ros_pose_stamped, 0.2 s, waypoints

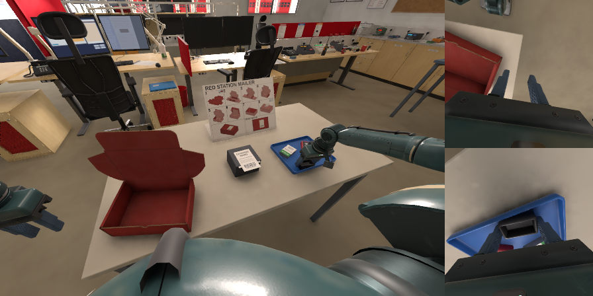R 446 -525 23, 20 -3 -98, 12 99 -1, 70. L 345 346 171, 0 -1 -100, 0 100 -1, 40. Base. Head -16 43. Camera 109 -23 549, 70 -20 -68, -27 -96 0
right_pose: {position: {x: 0.4459, y: -0.5246, z: 0.0228}, orientation: {x: 0.061, y: 0.993, z: -0.011, w: 0.101}}
right_gripper: {position: 0.0698}
left_pose: {position: {x: 0.3452, y: 0.3464, z: 0.1714}, orientation: {x: 0.001, y: 1.000, z: -0.003, w: 0.000}}
left_gripper: {position: 0.0399}
base: {forward: 0.0000, left: 0.0000, turn_left: 0.000}
head: {pan: -0.278, tilt: 0.750}

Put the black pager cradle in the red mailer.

right_pose: {position: {x: 0.4459, y: -0.5246, z: 0.0378}, orientation: {x: 0.060, y: 0.993, z: -0.011, w: 0.101}}
right_gripper: {position: 0.0673}
left_pose: {position: {x: 0.3452, y: 0.3462, z: 0.1713}, orientation: {x: 0.001, y: 1.000, z: -0.003, w: 0.000}}
head: {pan: -0.276, tilt: 0.750}
